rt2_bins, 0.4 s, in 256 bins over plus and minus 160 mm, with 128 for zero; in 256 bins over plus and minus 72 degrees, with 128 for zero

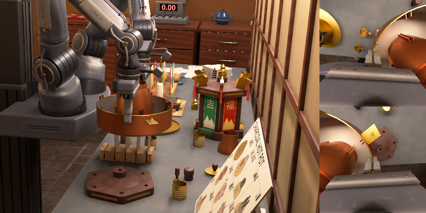R 322 -334 206, 0 0 -100, 2 -100 0, 4. L 319 -99 208, 0 0 -100, 1 -100 0, 4. Base. Camera 574 -1693 651, -11 95 -28, 99 13 4

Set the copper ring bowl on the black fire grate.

0 128 128 128 128 128 128 255 128 128 128 128 128 128 255 134 202 128
